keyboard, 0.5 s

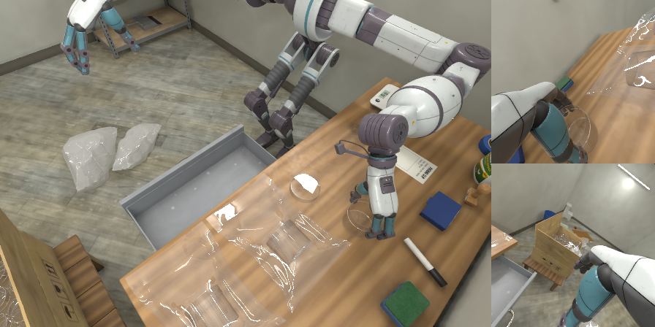R -352 402 631, 0 100 0, -75 0 -67, 119, tips 21 -14 152, 30 130 154, 6 130 155. L 334 687 313, 0 100 0, -23 0 97, 84, tips 22 -4 153, 30 -109 155, 6 -108 155. Camera 1544, 1 81 58, 100 -1 0

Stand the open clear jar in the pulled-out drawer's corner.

L> x18 thumb 2 -18 0 index 0 10 0 middle 0 5 0
